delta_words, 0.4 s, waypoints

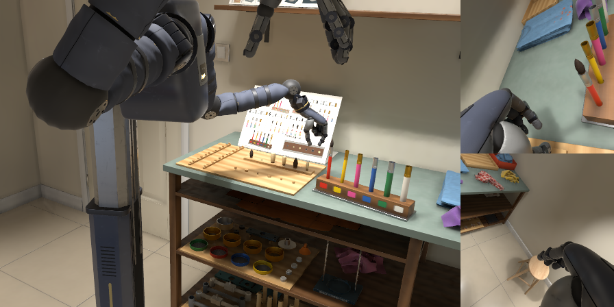R 88 62 598, 0 100 0, 100 0 -9, 96, tips 15 -12 123, 21 106 124, 4 106 125, -13 107 122, -28 104 102. L 335 495 1568, 0 100 -1, -100 0 -4, 10, tips 16 -29 124, 16 -64 125, 6 -43 73, -10 -40 65, -21 -39 59. Base. Camera 643, 1 33 94, 100 -3 0

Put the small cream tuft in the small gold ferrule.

R right 0 L left 11 down 68 away 44 ccw 6 open 2t499501500i499498500m500500501r500500501l500500501 B500500500
